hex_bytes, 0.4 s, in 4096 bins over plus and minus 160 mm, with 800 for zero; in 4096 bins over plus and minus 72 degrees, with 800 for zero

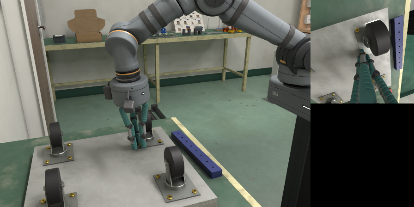R -58 389 699, 8 99 6, 71 -10 70, 14. Base. Camera 1215, -1 36 93, 100 2 0

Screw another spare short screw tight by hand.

83A80A8027FC7B2B67FFF800800800
